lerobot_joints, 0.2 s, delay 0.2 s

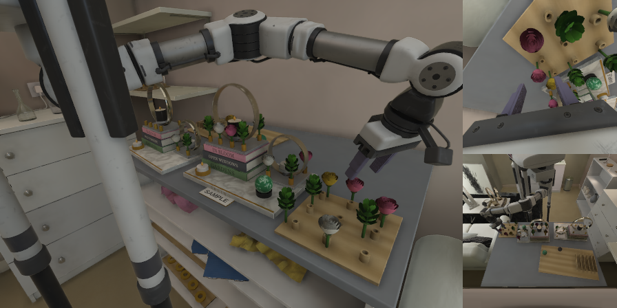R joints 50 103 108 77 83 99 22, 354 -553 110, 35 24 -91, -56 83 0, 58. Torso joints 664. Base. Camera -133 -405 351, 88 26 -39, 25 -96 -7
{"j1.pos": 50.4, "j2.pos": 102.5, "j3.pos": 108.2, "j4.pos": 76.9, "j5.pos": 82.6, "j6.pos": 98.9, "j7.pos": 22.3, "grip.pos": 53, "t1.pos": 664.1, "forward.pos": 0.0, "left.pos": 0.0, "turn_left.pos": 0.0}

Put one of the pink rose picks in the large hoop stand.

{"j1.pos": 50.4, "j2.pos": 102.0, "j3.pos": 108.4, "j4.pos": 76.7, "j5.pos": 83.0, "j6.pos": 98.4, "j7.pos": 22.2, "grip.pos": 53, "t1.pos": 664.1, "forward.pos": 0.1, "left.pos": 0.1, "turn_left.pos": 0.0}
